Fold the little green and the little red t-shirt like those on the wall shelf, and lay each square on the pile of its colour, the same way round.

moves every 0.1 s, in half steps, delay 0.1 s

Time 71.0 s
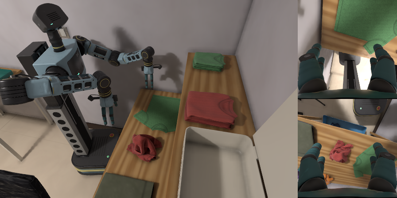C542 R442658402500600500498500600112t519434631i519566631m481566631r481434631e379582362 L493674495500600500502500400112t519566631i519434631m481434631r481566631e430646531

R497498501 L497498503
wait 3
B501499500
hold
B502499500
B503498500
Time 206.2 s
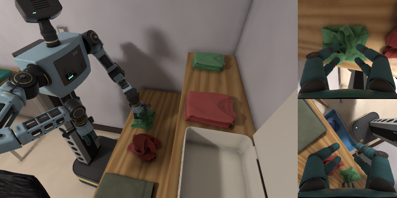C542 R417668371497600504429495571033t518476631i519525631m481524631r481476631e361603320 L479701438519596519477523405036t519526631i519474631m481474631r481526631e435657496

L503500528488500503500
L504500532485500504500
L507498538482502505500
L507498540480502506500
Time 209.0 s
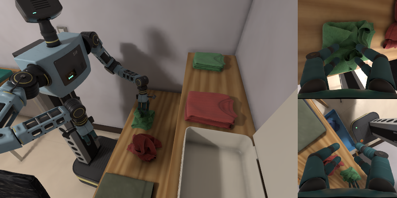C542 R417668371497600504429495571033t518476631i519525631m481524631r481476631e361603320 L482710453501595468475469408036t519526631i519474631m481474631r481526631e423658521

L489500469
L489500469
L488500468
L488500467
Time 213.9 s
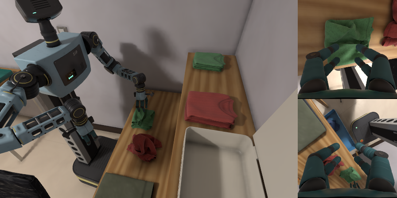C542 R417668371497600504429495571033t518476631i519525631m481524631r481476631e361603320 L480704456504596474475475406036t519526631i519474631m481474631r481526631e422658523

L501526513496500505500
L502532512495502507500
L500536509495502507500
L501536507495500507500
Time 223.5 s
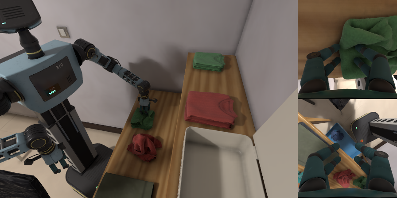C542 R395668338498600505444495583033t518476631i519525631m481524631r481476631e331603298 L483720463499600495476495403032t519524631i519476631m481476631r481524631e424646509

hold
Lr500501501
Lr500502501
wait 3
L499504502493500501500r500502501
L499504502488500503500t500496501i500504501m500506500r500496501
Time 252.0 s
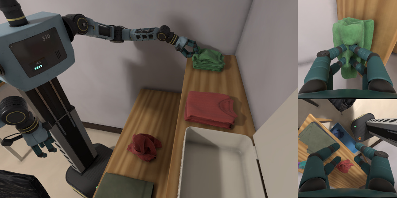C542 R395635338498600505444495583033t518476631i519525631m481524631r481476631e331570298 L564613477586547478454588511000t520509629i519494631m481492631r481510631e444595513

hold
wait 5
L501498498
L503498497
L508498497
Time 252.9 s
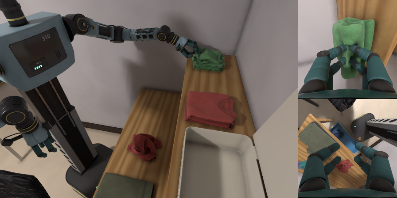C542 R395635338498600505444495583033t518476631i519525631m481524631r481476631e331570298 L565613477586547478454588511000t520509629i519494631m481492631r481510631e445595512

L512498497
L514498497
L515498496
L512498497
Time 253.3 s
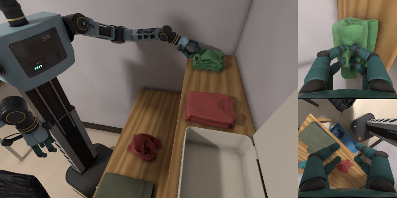C542 R395635338498600505444495583033t518476631i519525631m481524631r481476631e331570298 L567613476586547478454588511000t520509629i519494631m481492631r481510631e446595511

L508498497
L500498500
L495498502
L488500502
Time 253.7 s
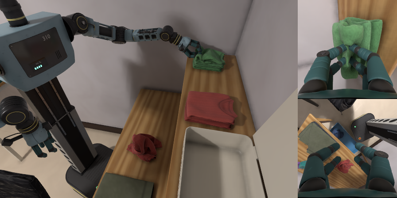C542 R395635338498600505444495583033t518476631i519525631m481524631r481476631e331570298 L568613476586547478454588511000t520509629i519494631m481492631r481510631e448595510

L486500503
L486500503
L488500503
L490500502
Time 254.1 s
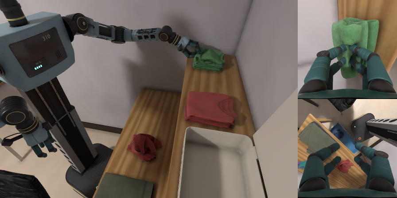C542 R395635338498600505444495583033t518476631i519525631m481524631r481476631e331570298 L566613476586547478454588511000t520509629i519494631m481492631r481510631e446595511

hold
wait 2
L498496499t499477487i500536472m500536473r500464474
L500494500t499484492i500527482m500527482r500472483
L500492500501500503500t499498498i500506495m500507495r500492495
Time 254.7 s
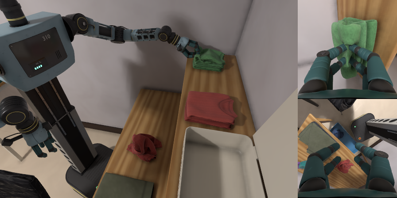C542 R395635338498600505444495583033t518476631i519525631m481524631r481476631e331570298 L566613477586547478454588511000t520510630i519493631m481492631r481510631e446595511

L502492501t499508501i500490500m500491500r500507500
L503492499502500505500t499510502i500487500m500489500r500509501
L501492498502500505500t499510502i500486500m500488500r500510500
L498494499501500507500t500504501i500493500m500493500r500506500
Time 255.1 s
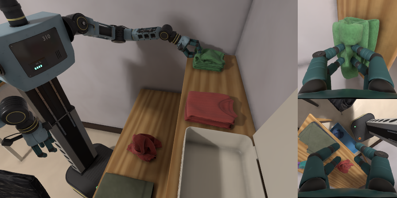C542 R395635338498600505444495583033t518476631i519525631m481524631r481476631e331570298 L567612477584549479452587512020t519519631i519482631m481482631r481517631e448594511

L494498499502500510500i500498500m500498500r500502500
L490500502503500512500t500499500
L486502503504500515500t500496499i500504499m500505499r500496499
L481500505504500517500t500492498i500511497m500511497r500489497
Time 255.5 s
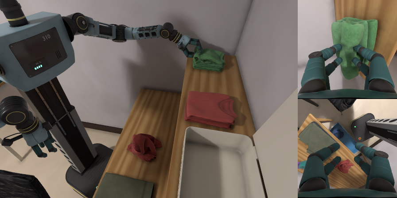C542 R395635338498600505444495583033t518476631i519525631m481524631r481476631e331570298 L566612477582554480448584513023t519519631i519480631m481480631r481519631e448593510

L478500506504500517500t500490496i500514495m500514495r500486495
L476500505504500515500t500494498i500509497m500509497r500491497
L476500505503500514500t500498500i500502500m500503500r500498500e502482512
L473500508503500512500t500502502i500497502m500500501r500501501
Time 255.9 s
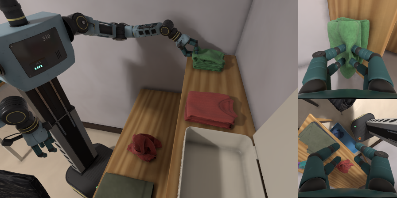C542 R395635338498600505444495583033t518476631i519525631m481524631r481476631e331570298 L563613477576563481439578515004t519511629i519491628m481489628r481511628e449590512

L470498509i500497502m500499501r500501501
L466496509502500505500i500497502m500499501r500501501
L464494508500502504500m500499501
L469494506500502504500i500498501m500499501r500501501
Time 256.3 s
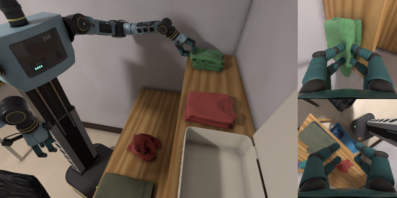C542 R395635338498600505444495583033t518476631i519525631m481524631r481476631e330570298 L558613479573566482436575516009t519512630i519488630m481487630r481513630e446587516

L476494505
L484496502501500503500m500499500
hold
hold
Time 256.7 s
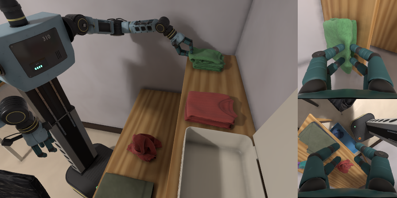C542 R395635338498600505444495583033t518476631i519525631m481524631r481476631e331570298 L555612479572567482435574517010t519512630i519487630m481486630r481513630e445586518

Li500499500r500501500
hold
Lt500501500
hold
hold
L496498500
hold
Lt500506501i500495501m500495501r500505501
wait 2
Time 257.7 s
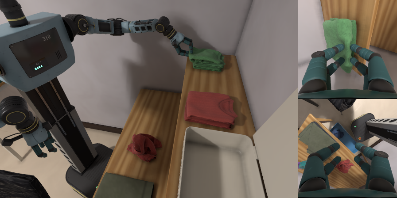C542 R395635338498600505444495583033t518476631i519525631m481524631r481476631e331570298 L555612479572567482435574516016t519516631i519484631m481484631r481516631e445586518

Li500498500r500502500
L497498501
L497494501t500509500i500491500m500490500r500509500
L499486502
L499474502
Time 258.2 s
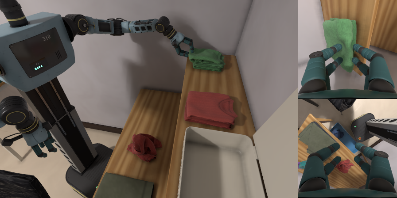C542 R395635338498600505444495583033t518476631i519525631m481524631r481476631e331570298 L555612480572567482435574517030t519524631i519477631m481477631r481523631e445586518

L499464502
L499458502501500503500
L502460501
L506466501
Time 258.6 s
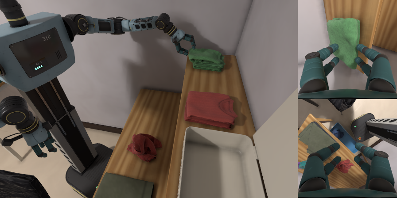C542 R395635338498600505444495583033t518476631i519525631m481524631r481476631e331570298 L555606480571568482434574517039t519528631i519472631m481472631r481528631e446583518

L512474497501500503500
L522480494
L534486491501500503500
L544490489501500503500
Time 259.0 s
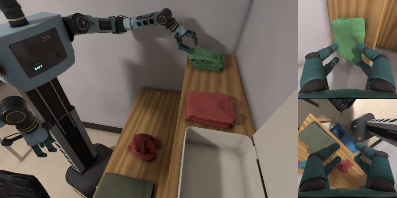C542 R395635338498600505444495583033t518476631i519525631m481524631r481476631e331570298 L558602479570569482433572517039t519528631i519472631m481472631r481528631e451583514

L549490487501500503500
L550492485
L548492484
L543496486500500500500
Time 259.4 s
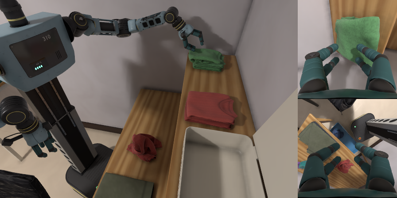C542 R395635338498600505444495583033t518476631i519525631m481524631r481476631e331570298 L567601477569571482431571517039t519528631i519472631m481472631r481528631e459584504

L536502487
L530508491
L527514492
L523516492
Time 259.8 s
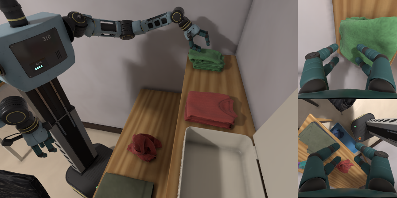C542 R395635338498600505444495583033t518476631i519525631m481524631r481476631e330570298 L574602476568571482431571517039t519528631i519472631m481472631r481528631e463583497

L518520495
L511518496
L505516498
L501516498
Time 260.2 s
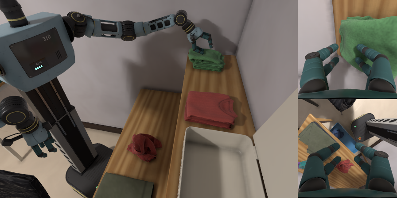C542 R395635338498600505444495583033t518476631i519525631m481524631r481476631e330570298 L577605475568571482431571517039t519528631i519472631m481472631r481528631e465583494

L500514500
L498512499
L498508499
L498506499
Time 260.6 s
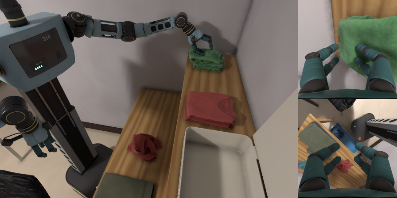C542 R395635338498600505444495583033t518476631i519525631m481524631r481476631e330570298 L578608474569571482432571517039t519528631i519472631m481472631r481528631e465584493

hold
hold
Lt500501500
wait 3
L497500501
L497502501
L497504501
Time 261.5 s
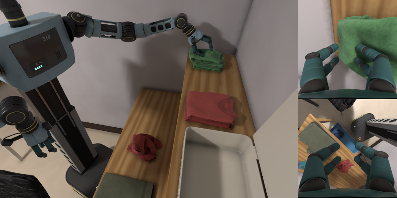C542 R395635338498600505444495583033t518476631i519525631m481524631r481476631e330570298 L578608474569571482432571517039t519528631i519472631m481472631r481528631e465584493

hold
L500502500t500502501
L503502499
L507502499r500501500
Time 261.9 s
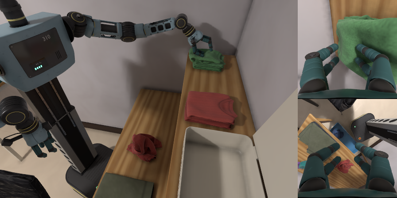C542 R395635338498600505444495583033t518476631i519525631m481524631r481476631e330570298 L578609474569571482431571517039t519528631i519472631m481472631r481527631e465584493

L509500495
L511500494
L514500493
L516502494
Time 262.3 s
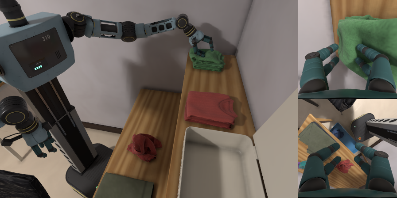C542 R395635338498600505444495583033t518476631i519525631m481524631r481476631e331570298 L580609474568571482431571517040t519528631i519472631m481472631r481528631e467583490

L516502494t500501500
L513500495
L511500496
L508500497
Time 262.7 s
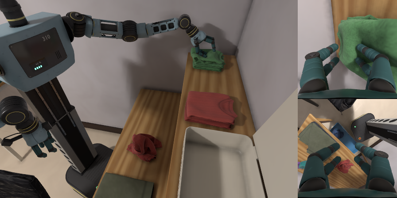C542 R395635338498600505444495583033t518476631i519525631m481524631r481476631e331570298 L582609473568571482431571517040t519528631i519472631m481472631r481528631e469580486

L508500497t500501500
hold
hold
Lr500500499
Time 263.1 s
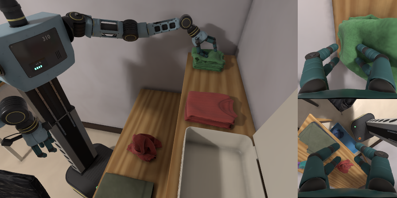C542 R395635338498600505444495583033t518476631i519525631m481524631r481476631e331570298 L583609472568571482431571517040t519528631i519472631m481472631r481528631e470579484

hold
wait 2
L501500498
L503500499
L505500498r500501501
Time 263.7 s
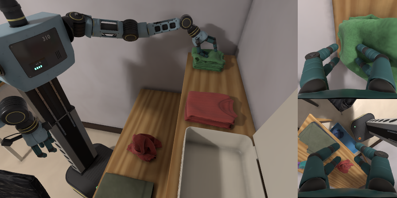C542 R395635338498600505444495583033t518476631i519525631m481524631r481476631e330570298 L584609472568571482431571517040t519528631i519472631m481472631r481528630e470579484

L507500499
L505492498
L502484501
L497474501499498497500
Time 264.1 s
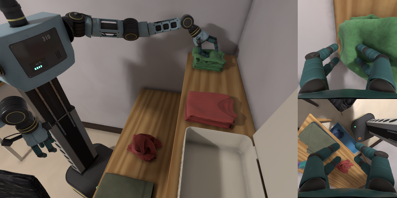C542 R395635338498600505444495583033t518476631i519525631m481524631r481476631e331570298 L585608472568571482431571517040t519529631i519472631m481472631r481529631e471577482

L495464502497496497500r500499500
L490460502495496496500
L488458502493496495500t500499500
L485464500491494496500
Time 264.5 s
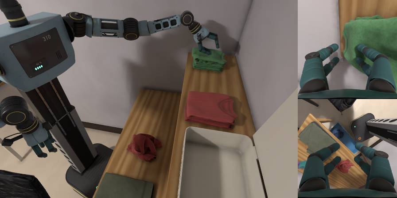C542 R395635338498600505444495583033t518476631i519525631m481524631r481476631e330570298 L585602472570569482432572514040t519529631i519472631m481472631r481529631e470578485

L481468498490492498500
L474474495486490498500
L466474492481486498500
L456476490477482499500
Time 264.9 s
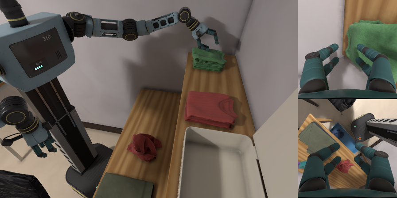C542 R395635338498600505444495583033t518476631i519525631m481524631r481476631e330570298 L581598471572567481433574505040t519528631i519472631m481472631r481528631e467581490

L447476486474480500500
L440478483471478501500e468526549
L437478479469476502500e469520547
L436480477468474504500
